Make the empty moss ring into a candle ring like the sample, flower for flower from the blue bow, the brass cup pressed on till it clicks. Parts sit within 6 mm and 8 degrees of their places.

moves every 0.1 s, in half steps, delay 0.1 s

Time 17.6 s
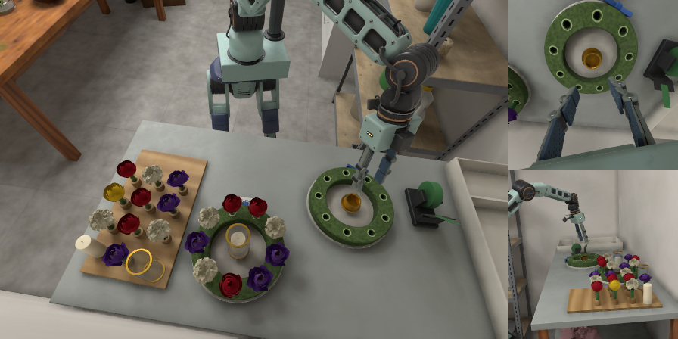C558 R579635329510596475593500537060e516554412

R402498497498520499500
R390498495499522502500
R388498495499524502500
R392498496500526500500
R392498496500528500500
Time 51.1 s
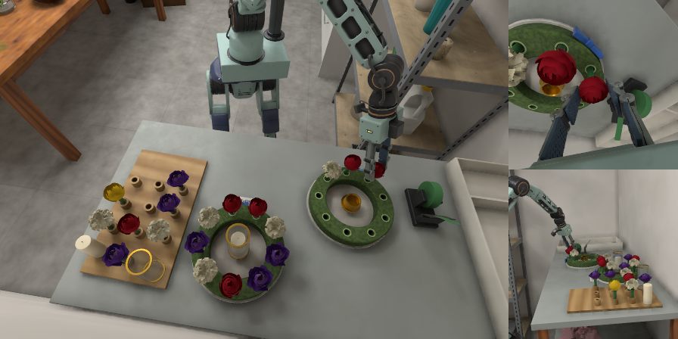C558 R598652349527591468577500564049e518548419

hold
R500500500500500500509
hold
hold
hold
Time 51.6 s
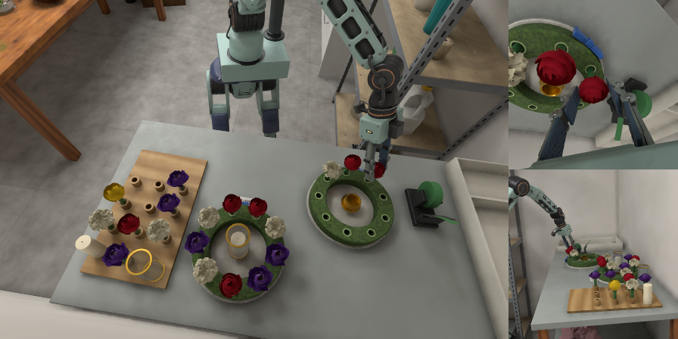C558 R598652349527591467577500564056e518548419

hold
hold
hold
hold
hold
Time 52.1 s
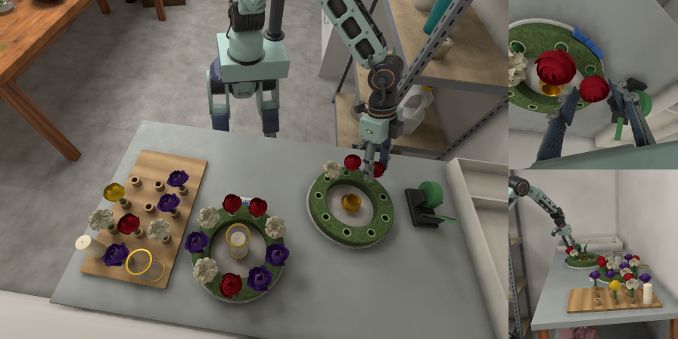C558 R598652349527591467577500564058e518548419

R500496500
R500476500e489494501
R498454499
R491440498
R487440497500502500500
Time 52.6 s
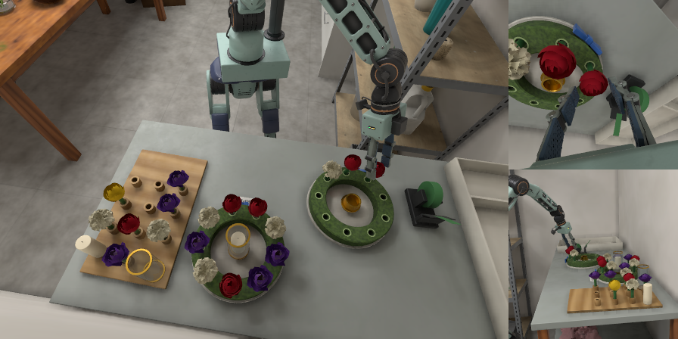C558 R598647348527590467577500564058e516546420

R477444493500504500500
R467450490500504500500
R457458489500506500500
R448466487500506500503
R438474483500508500500
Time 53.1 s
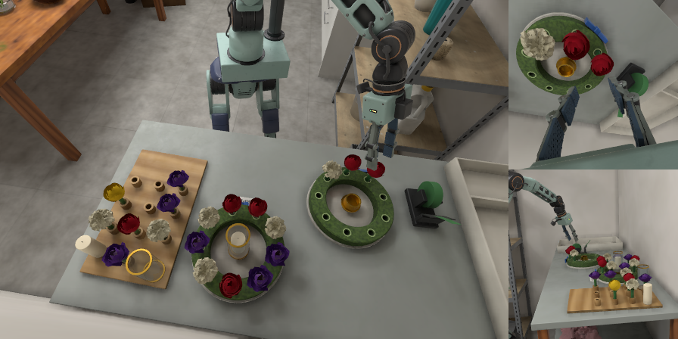C558 R592634347526590466578500562058e510541425

R429482481500510500500
R422490480500510500500
R418498479502510501500
R409504474502512501500
R400506472500514500500e461494511
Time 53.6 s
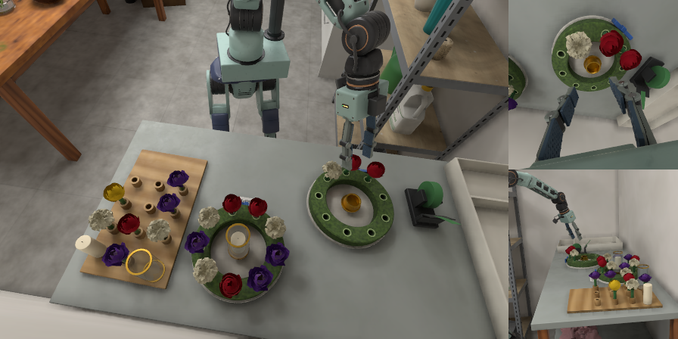C558 R571628342523590464584500555061e501537430

R396508473500516500500e462494510
R396510473500516500500e467496508
R397510472500516500500
R399510473502518501500
R396508473502518501500
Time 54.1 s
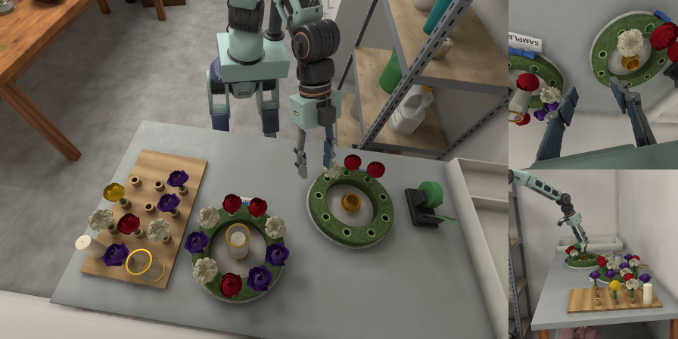C558 R543631334519590461591499542061e491535433

R397508472500518500500
R395510472499518502500
R397510472499518502500
R395510472499518502500
R395510472500518500500
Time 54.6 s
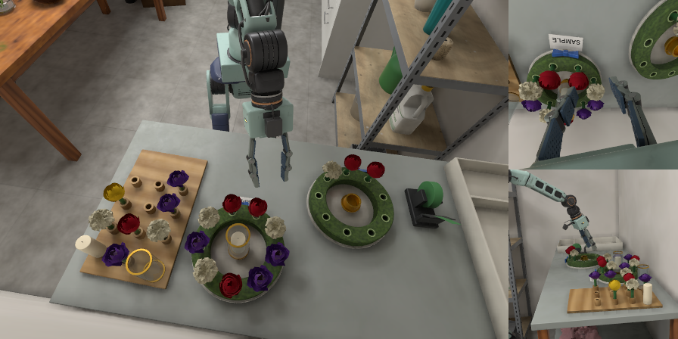C558 R515633327511590459596500526061e484536433

R396510473500518500500
R399508473500518500500e466516487
R396508470499518502500e463518484
R395510472499516502500
R396510473502516501500
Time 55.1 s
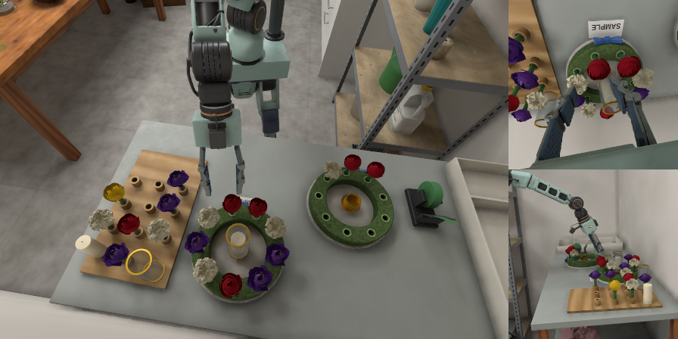C558 R490635320506590458599499511061e475540430

R397510472500516500500
R396510470499516502500
R396510473499514502500
R396508473499514502500
R397510472500512500500
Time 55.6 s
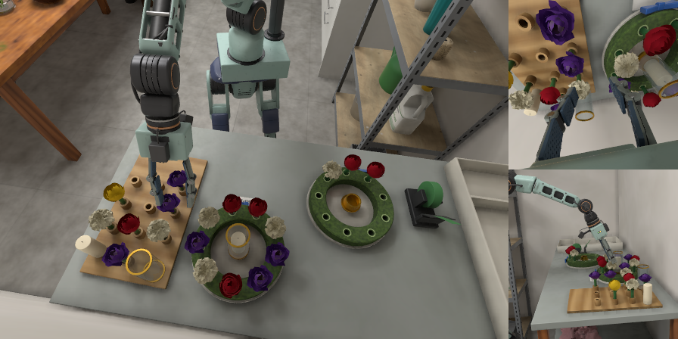C558 R458638311498591458600500496061e466547424

R402510473500512500500
R412510476499510502500
R436504482499506502500
R458502487
R478502494
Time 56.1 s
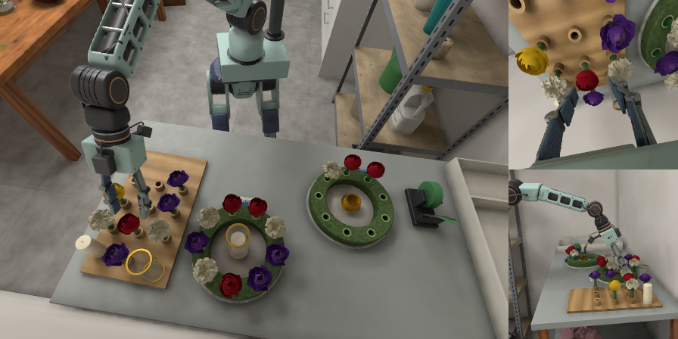C558 R434640305495591458599500486061e458557417

hold
hold
hold
R501516490
R501532480500502500500
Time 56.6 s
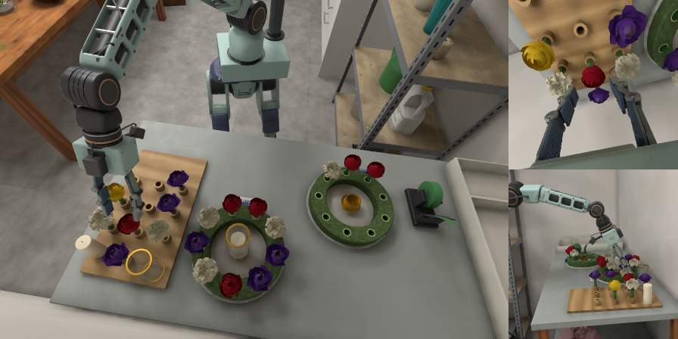C558 R431641304494591458599500486061e457559417

R501548480
R499548486
R500540494
R500528497
R500512500
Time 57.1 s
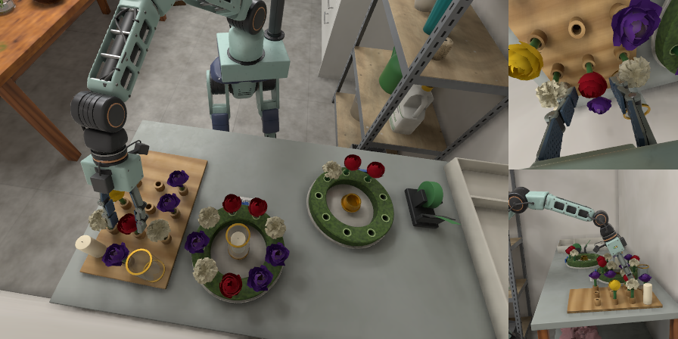C558 R431651300494591458599500485061e456565412

R500502500
hold
R500500500500500500487
hold
hold
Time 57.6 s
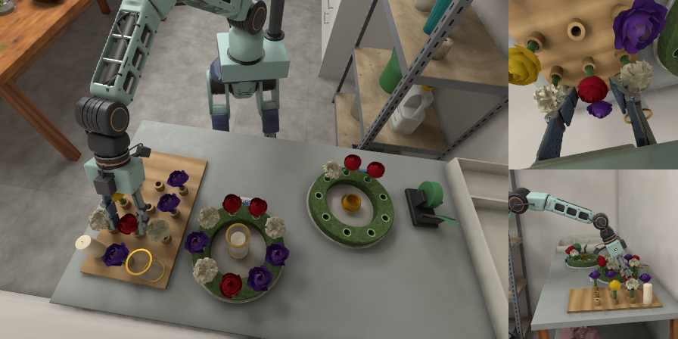C558 R431653300494591458599500485058e456566411

hold
hold
hold
R500482500
R500468500
R500474500
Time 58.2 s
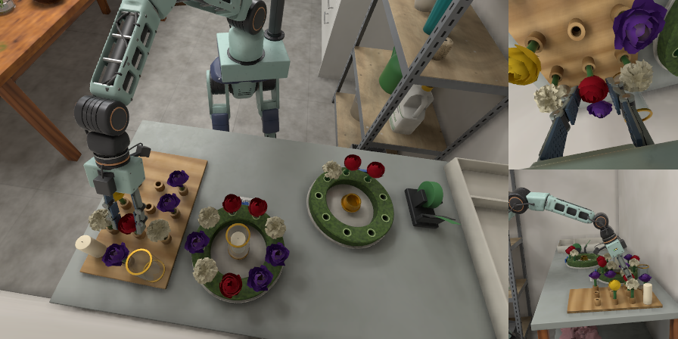C558 R431653300494591458599500485049e456565412

hold
hold
hold
R500474500e498494506
R502450501e502486510
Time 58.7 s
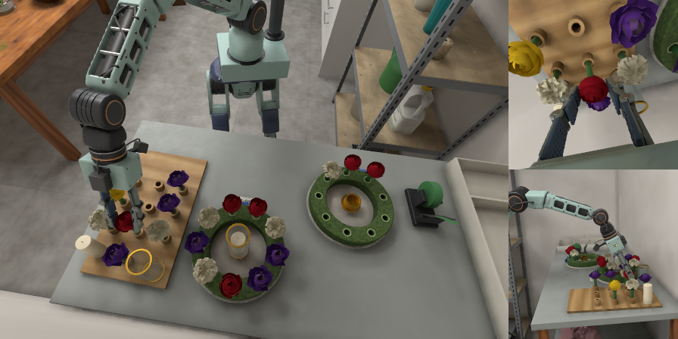C558 R431649300494591458599500485049e457564412

R507432501e509482511
R514430499500498500500e513480509
R521432500e515480507
R528438501502496501500e516482509
R536446502
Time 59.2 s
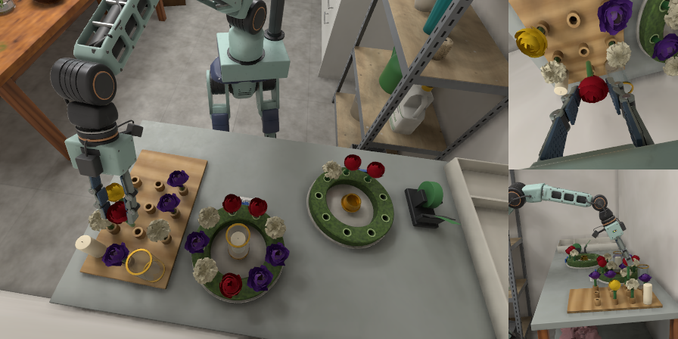C558 R434632300494590458599500486049e459559415

R540454500500496500500
R547462501
R557468502500496500500
R568472504500494500500
R577476503500494500500
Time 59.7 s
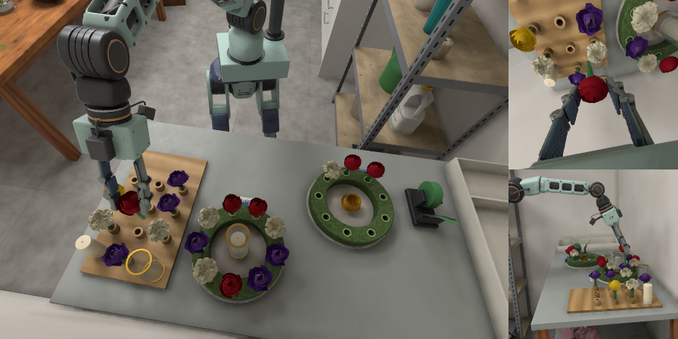C558 R446620301495591458599501490049e465554417

R587484504500494500500
R598490503501492498500
R601496503501492498500
R606496502500492500500
R611498504500492500500
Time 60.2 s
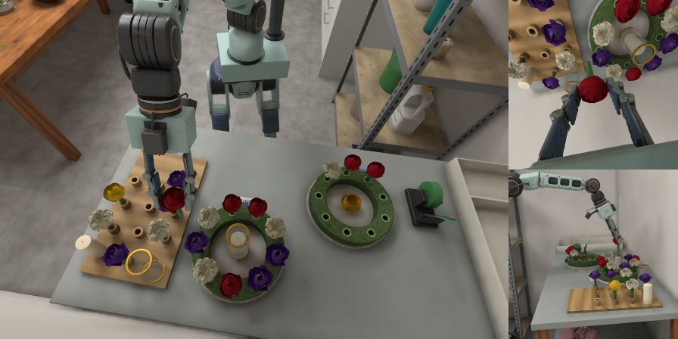C558 R470616302498591458600500496049e474548419

R611496506500490500500
R605498504500490500500
R608496504501490498500e531498495
R611496504501490498500e531502492
R610498505498490499500e535502490
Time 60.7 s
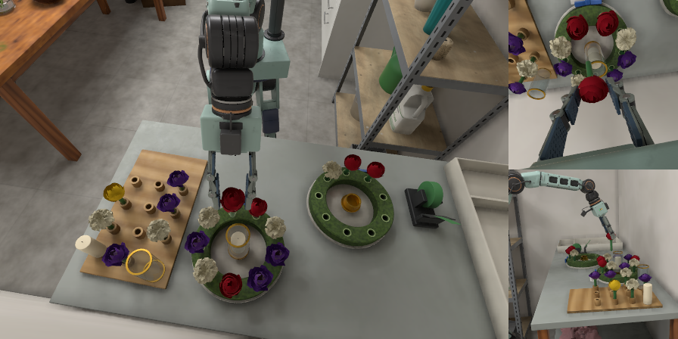C558 R500615303501591458600501505049e485545419

R611498504498490499500
R608496504500490500500
R608496504500492500500
R608498504500492500500
R602500504500492500500
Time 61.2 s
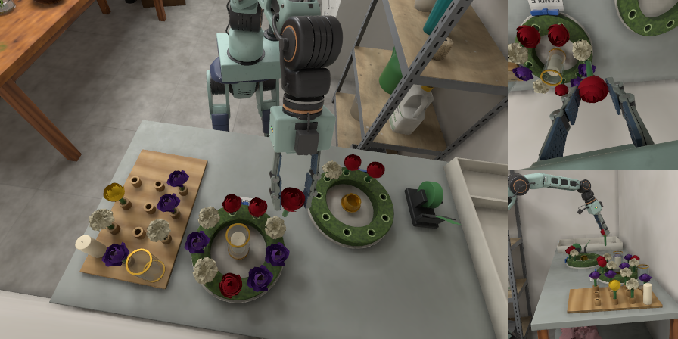C558 R530614304505591458599500513049e496547416

R598502503498492499500
R592506503498492499500
R580510503498494499500
R572520502500494500500
R567528502500494500500
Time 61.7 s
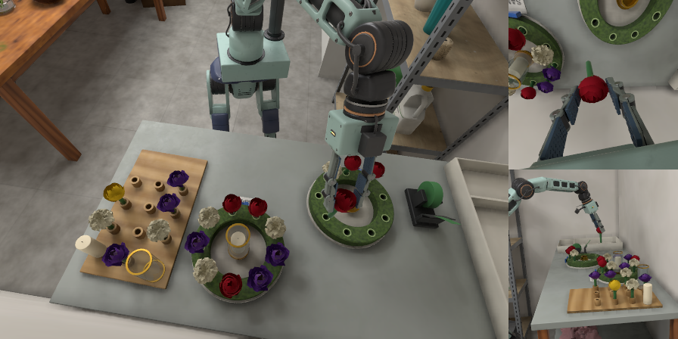C558 R556616305508590458598500520049e509552412

R560538501
R550542501498496499500
R538548502498496499500
R530554502501496498500
R523562501501496498500e506522484
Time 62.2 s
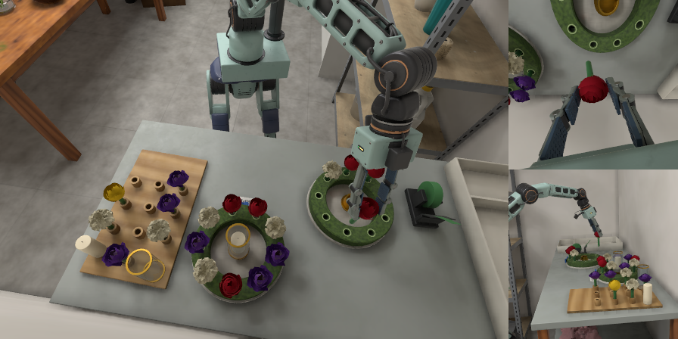C558 R570624305510590458597500524049e516558408

R516564500500496500500e502520486
R510552501e501512490
R504538501
R502522501
hold
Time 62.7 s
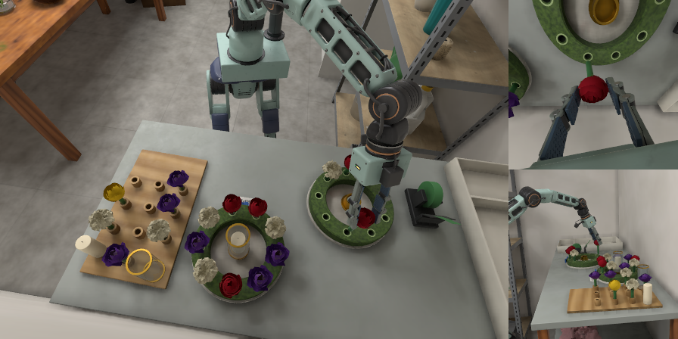C558 R575641306511591459596500526049e518563405

hold
hold
R500514500500498500500
R500528500
R500540500
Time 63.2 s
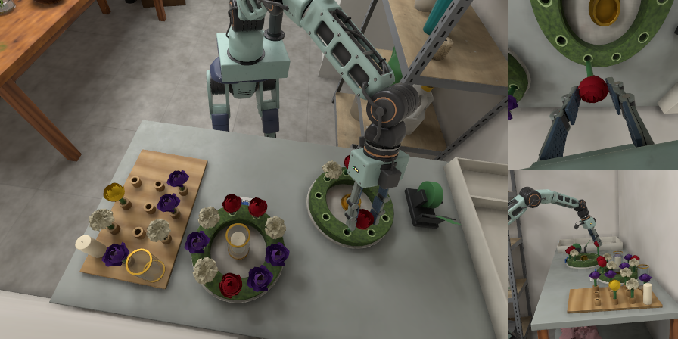C558 R575642306511591459596500527049e518563405

R500540500
R500534500500498500500
R500526500
R500514500
hold
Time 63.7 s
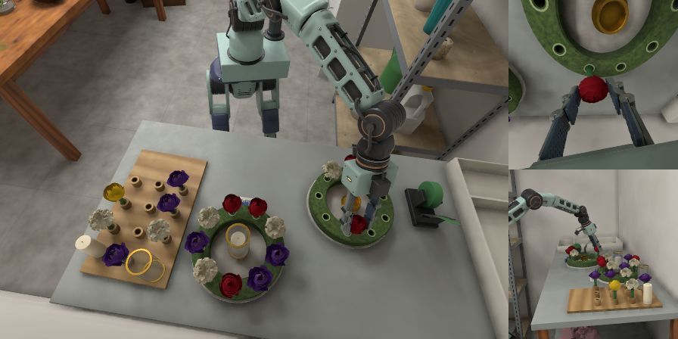C558 R575652305512591459596500528049e518565403

hold
R500500500500500500509
hold
hold
hold
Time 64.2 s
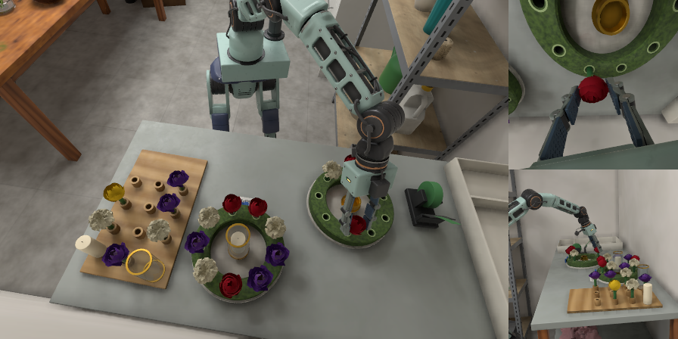C558 R575652306512591459596500528049e518565403

hold
hold
hold
hold
hold
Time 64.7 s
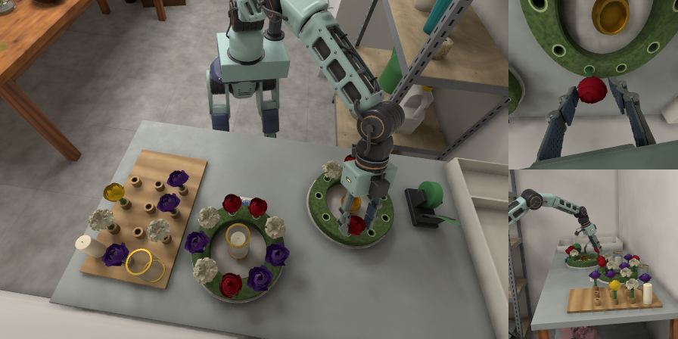C558 R575652306512591459596500528058e518565403

hold
hold
hold
hold
hold
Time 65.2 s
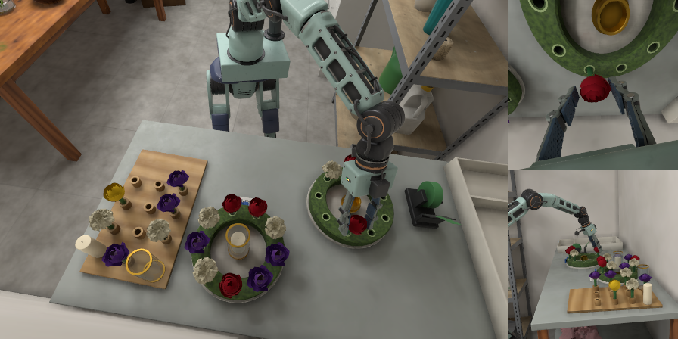C558 R575652306512591459596500528058e518565403

hold
hold
hold
hold
hold
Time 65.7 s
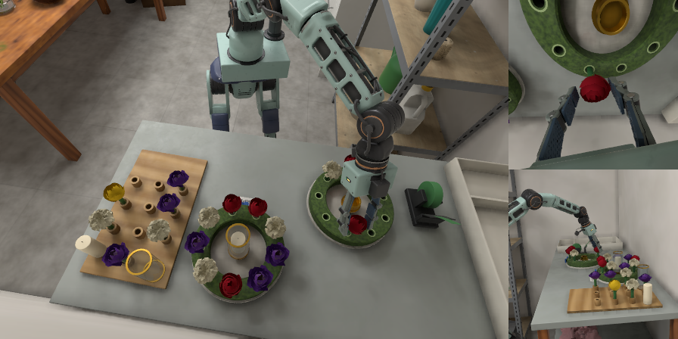C558 R575652306512591459596500528058e518565403

hold
hold
R500476500
R497450500
R492436501
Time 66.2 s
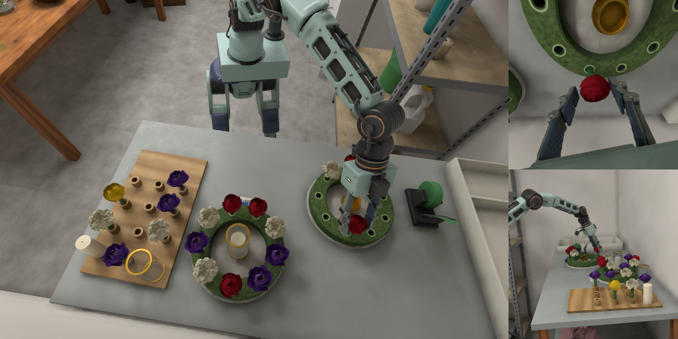C558 R575651305512591459596500528058e518565404

R486440501500502500500
R476444497500504500500
R466448500500506500500
R455458500503506500500
R449468501500506500503
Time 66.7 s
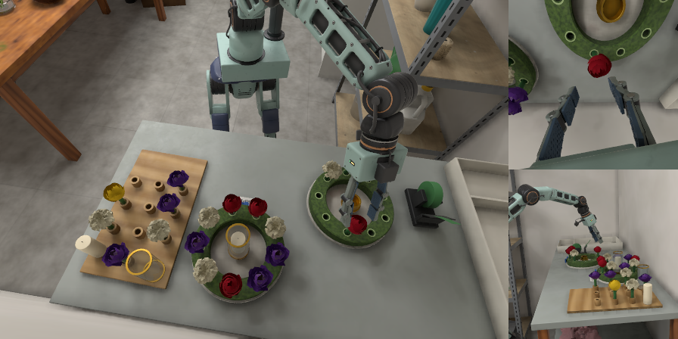C558 R570635305511590459597500525058e515559407

R436476500500508500500
R426482502500510500500
R421490500500512500500
R413498499502512501500e458482511
R406504501502514501500
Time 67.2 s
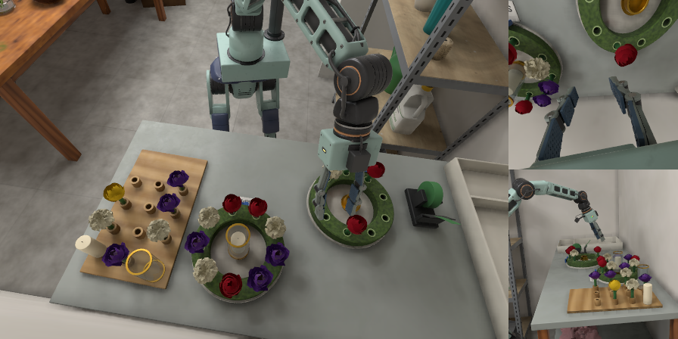C558 R552629306507590458598500517061e506551412

R395508499500516500500
R394510500500516500500
R392510502502518501500
R394510500500518500500
R391510501500518500500
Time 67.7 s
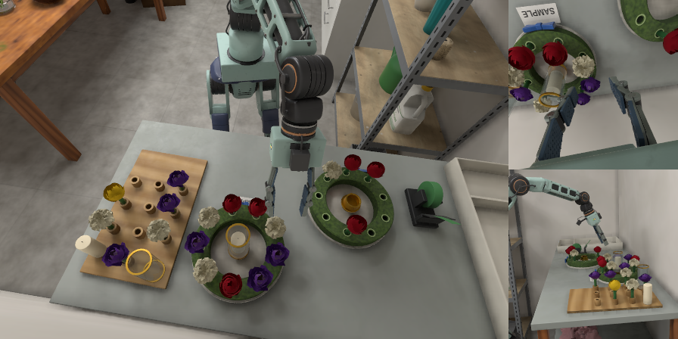C558 R524631306501591458600500503061e495547416

R391512501500520500500
R394510500502520501500
R395510502502518501500
R394510500500518500500e463504503
R391510501500520500500e462506501
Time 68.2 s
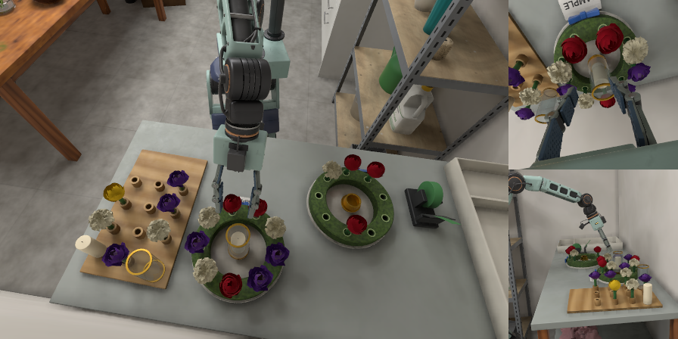C558 R498633306494591458599500487061e487545419

R394510500500520500500
R394510500500518500500
R394510500500518500500
R391512501500518503500
R394512500500516503500
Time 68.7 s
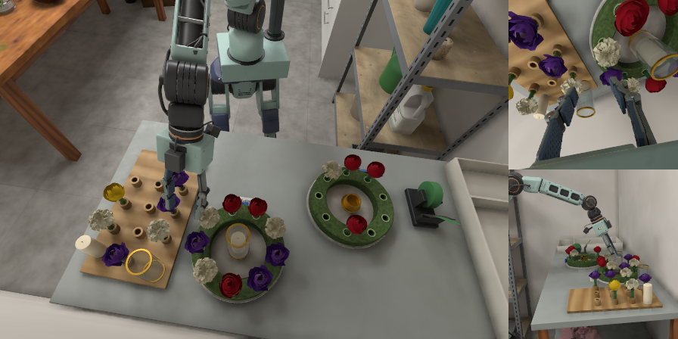C558 R469636306488591460595499470061e477547418

R391510501500516500500
R394510500500516500500
R394510500499514502500
R392510499499514502500
R397510500500512500500
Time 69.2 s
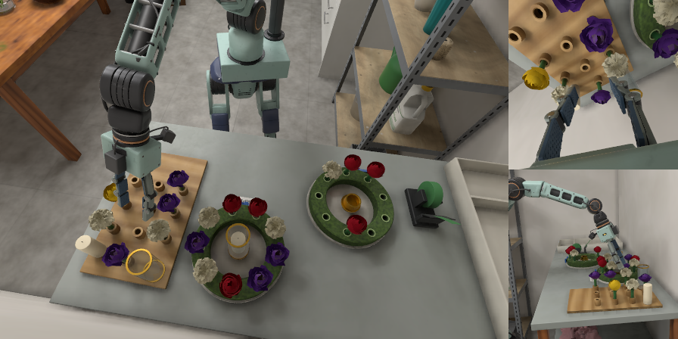C558 R439639306481591463590500455061e468553416

R411510499500510500500e458536490
R431508501499508502500
R455504500
R482500500
R494500500
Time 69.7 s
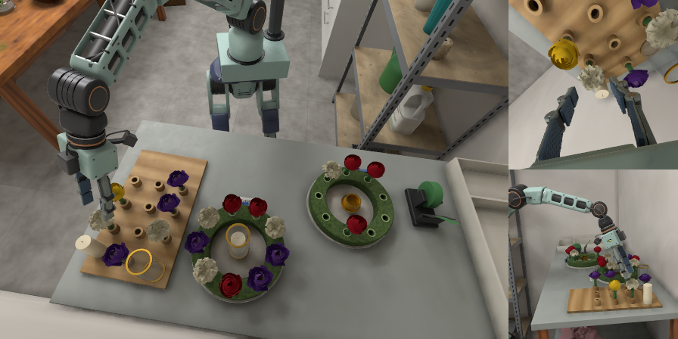C558 R415641307478591464585500447061e459562413

hold
hold
R499516489
R496532480
R494548482
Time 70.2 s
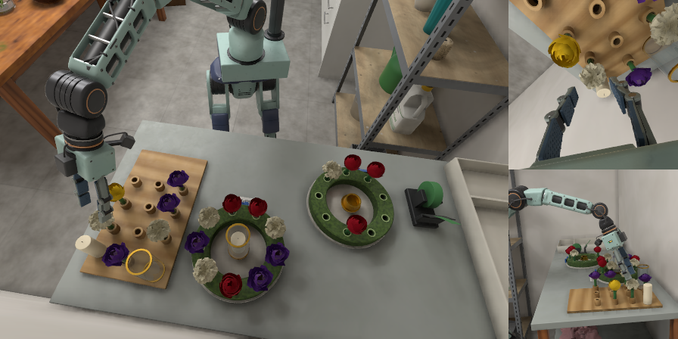C558 R414643305478591464585500447061e458563412

R495548488500502500500
R498538493
R500526497
R500512500
R500504500
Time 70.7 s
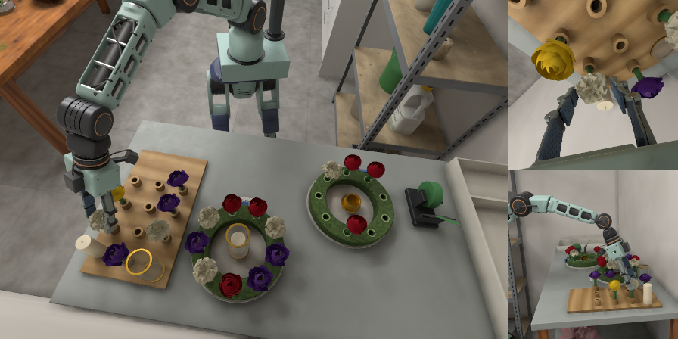C558 R413653303477591465584500446061e457569408

hold
R500500500500500500487
hold
hold
hold
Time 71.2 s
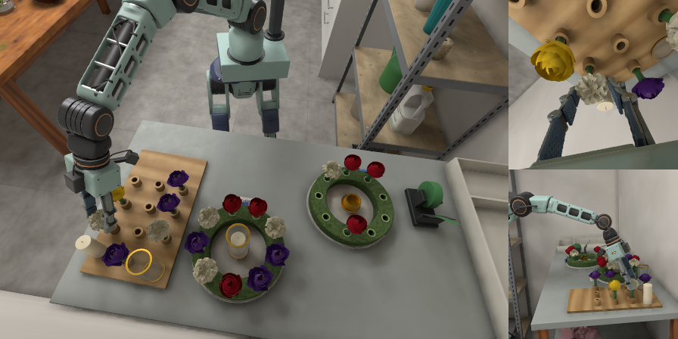C558 R413654303477591464584500447050e457569408

hold
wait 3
R500482500
R500468500
R500474500
hold
